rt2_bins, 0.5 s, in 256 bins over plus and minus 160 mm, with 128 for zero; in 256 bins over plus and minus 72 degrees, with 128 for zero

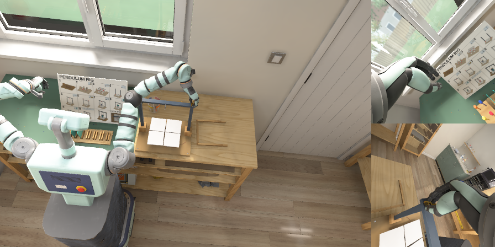R 446 -549 346, 0 0 -100, -75 -66 0, 8, tips 12 29 104, 20 48 105, 6 51 105. L 380 197 420, 17 0 -98, -98 0 -17, 15, tips 12 -25 104, 20 -53 105, 5 -53 105. Base. Camera -419 -492 1486, 54 -2 -84, 7 -99 7

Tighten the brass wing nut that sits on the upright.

0 128 129 129 128 128 127 217 127 122 129 128 130 129 128 133 129 128 128 128 128 128 128 206 128 128 128 128 128 128 128 128 128 128 128 128
